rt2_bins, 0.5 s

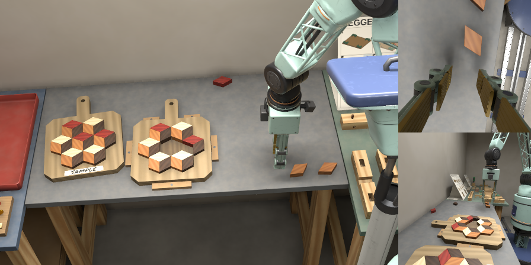R 469 340 875, 0 2 -100, -100 5 0, 46. Base. Camera -634 521 2285, 65 3 -76, -3 -100 -6

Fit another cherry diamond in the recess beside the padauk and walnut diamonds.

0 121 93 116 129 128 144 188 128 128 128
